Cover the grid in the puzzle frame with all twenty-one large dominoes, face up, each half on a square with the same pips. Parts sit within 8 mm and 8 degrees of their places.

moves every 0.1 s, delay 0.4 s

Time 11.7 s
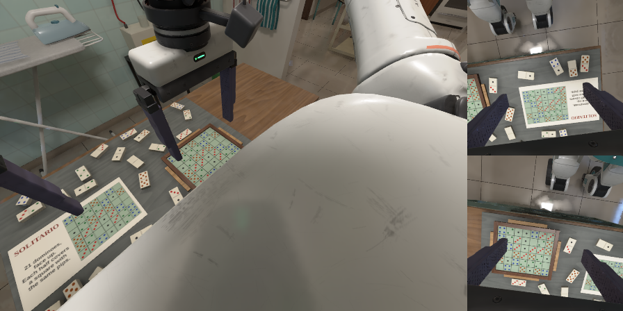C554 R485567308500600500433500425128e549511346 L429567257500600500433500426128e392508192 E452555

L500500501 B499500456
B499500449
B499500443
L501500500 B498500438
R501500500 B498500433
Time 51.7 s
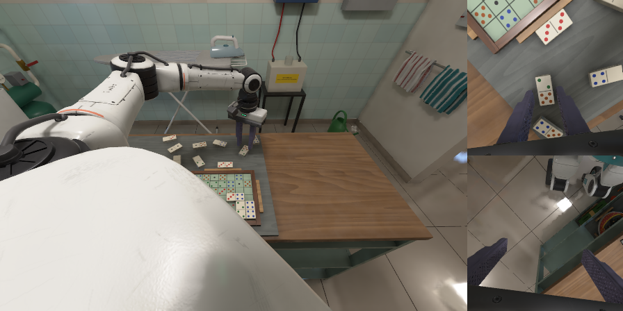C545 R579569235500600500433500574128e610514168 L511622379500600500412500547039e445541347 E549546

L500505500
L500502500
hold
hold
hold
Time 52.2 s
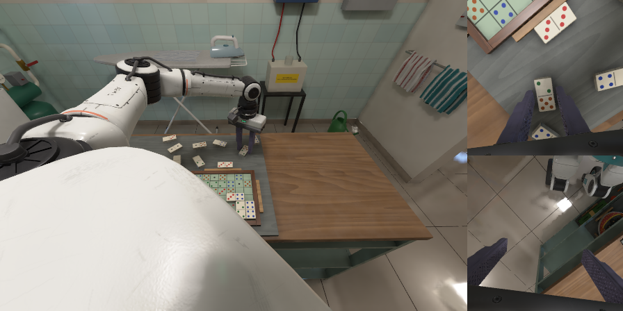C545 R579569235500600500433500574128e610514168 L511629379500600500412500547039e446543347 E549546

L500498500
L500487500
L500477499500501499500
L497481494500508500500
L492490489500518500500
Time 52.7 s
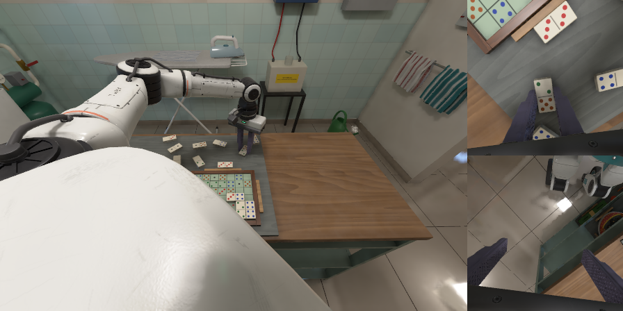C545 R579569235500600500433500574128e610514168 L511630379500600500412500547029e446544347 E549546

L489494483500529500500
L486494478500537500500e480495496
L484495474500542501500e479494495
L483496472499544501500e478495494
L482498472499544501500
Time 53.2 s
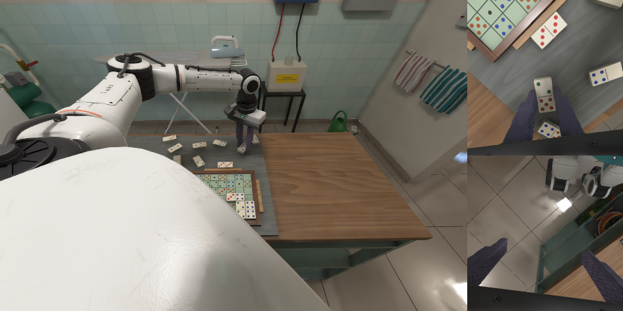C545 R579569235500600500433500574128e610514168 L510622377500600500419500559029e442541347 E549546

L482499473499545500500
L482501472499545500500
L482501472499545501500
L483501473500545501500
L483502473500545500500
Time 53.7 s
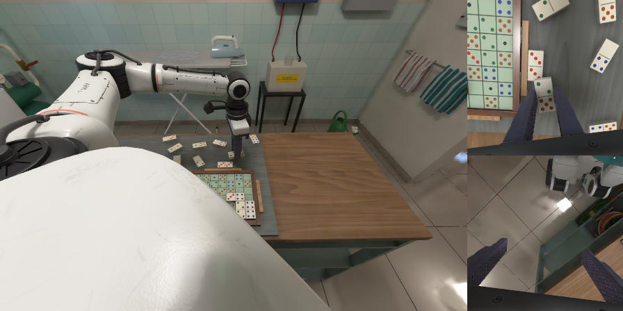C545 R579569235500600500433500574128e610514168 L501620363500600501485499599029e429539343 E549546

L483503472499545500500
L483503472499545500500
L484502474500542500500
L485502477500538501500
L489502483499529501500
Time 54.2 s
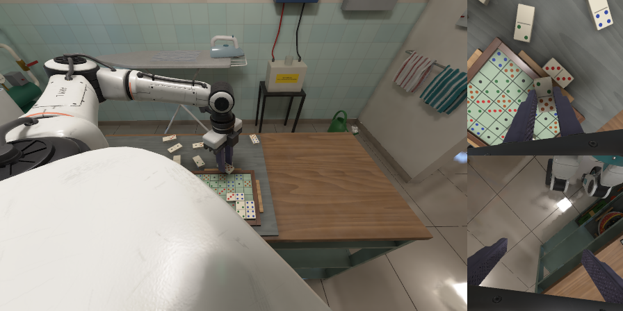C545 R579569235500600500433500574128e610514168 L491620347500600501566499575029e418539338 E549546

L493502489499519500500
L497501494500509500500
L499500498500503500500
hold
hold
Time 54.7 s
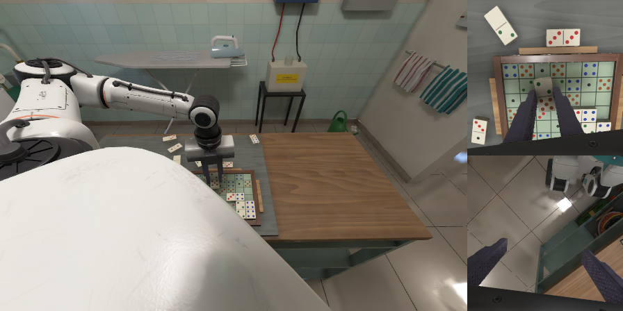C545 R579569235500600500433500574128e610514168 L483622334500600500599500511029e410539332 E549546

L500507500
L500513500
L500513500
L500509500
L500505501
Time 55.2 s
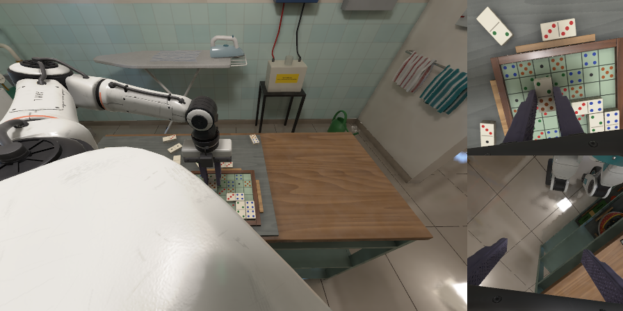C545 R579569235500600500433500574128e610514168 L482622333500600500600500502029e409539331 E549546

L500502500500500500510
L500501500
hold
hold
hold
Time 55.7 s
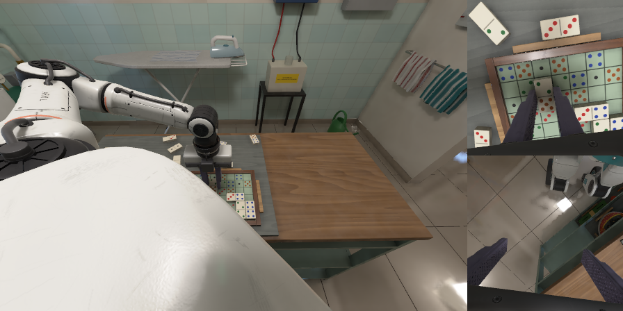C545 R579569235500600500433500574128e610514168 L482627333500600500600500502029e410540332 E549546

hold
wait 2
L500492500
L499484501500499500500
L495484509500495500500
L489488520500489500500
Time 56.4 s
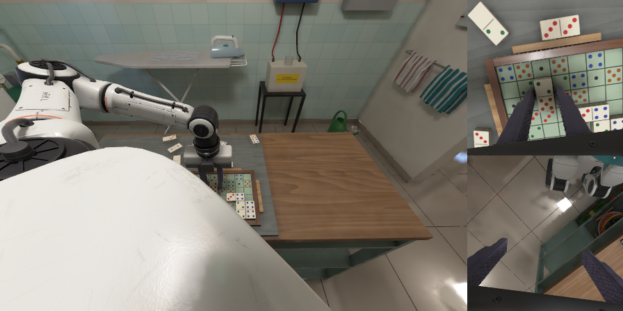C545 R579569235500600500433500574128e610514168 L482628333500600500600500502039e410540332 E549546

L481492534500482500500
L475496545500476500500
Re500500501 L472501549500474500500e490502490
L473505547500475500500
L480506536501481500500
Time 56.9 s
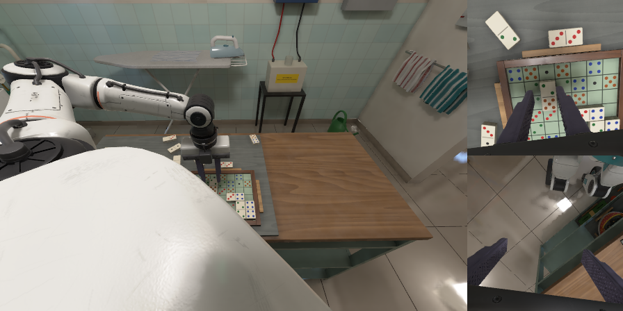C545 R579569235500600500433500574128e610514168 L480621337500600500599500510039e407539330 E549546

L487505522501488501500
L494502510501494501500
hold
hold
hold
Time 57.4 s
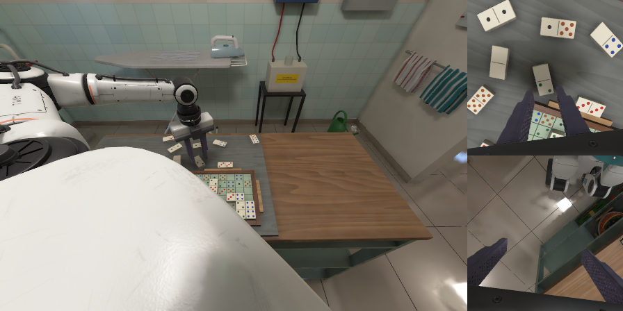C545 R579569235500600500433500574128e610514168 L466622361501600499586500552039e402539325 E549546

L500509500500501500500
L500518501
L500517501
L500512500500501500486
L500506500
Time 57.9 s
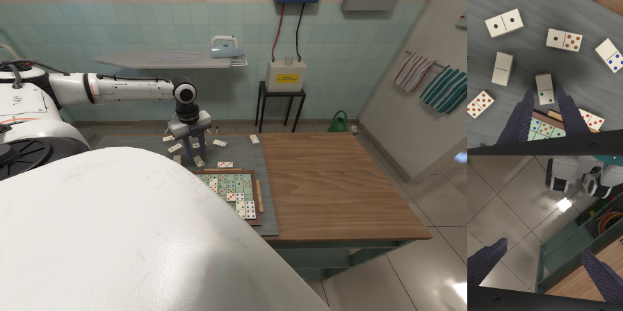C545 R579569235500600500433500574128e610514168 L465622363500600500583500556039e402539325 E549546

hold
L500500500
hold
hold
L500498500
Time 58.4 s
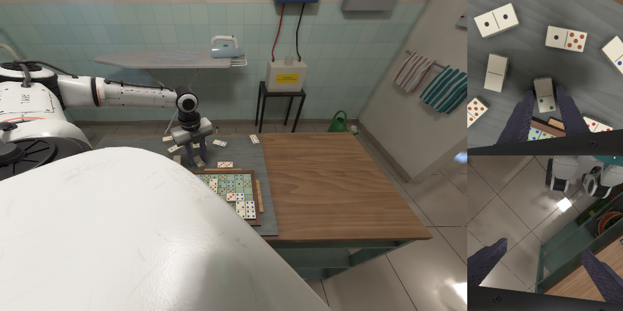C545 R579569235500600500433500574128e610514168 L465630364500600500584500555039e404539327 E549546

L500488500
L501478499500498500500
L502480491500491500500
L503488482500481500500
L505493470500468500500
L508496460499458500500
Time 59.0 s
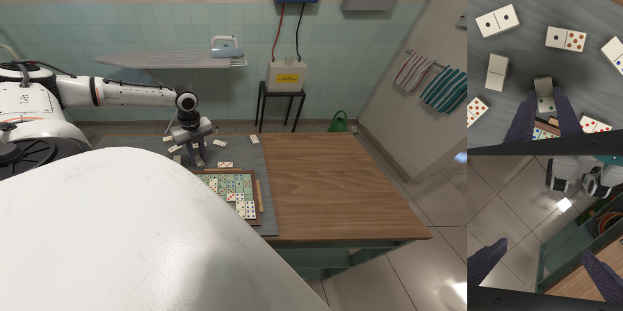C545 R579569235500600500433500574128e610514168 L465627364500600500584500555029e403539326 E549546

L509500457499454500500e495501494
L508503458499456500500e496502497
L506503468499466500500e498501499
L504502480499478500500e500500501
L502501491499490500500e500500501
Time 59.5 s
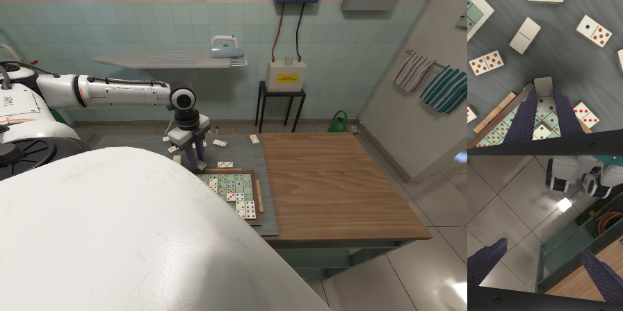C545 R579569235500600500433500574128e610514168 L467621351500600501550499587029e399538323 E549546

Le499500500
L500500499
L500500500
L500501500500499500500
L500505500
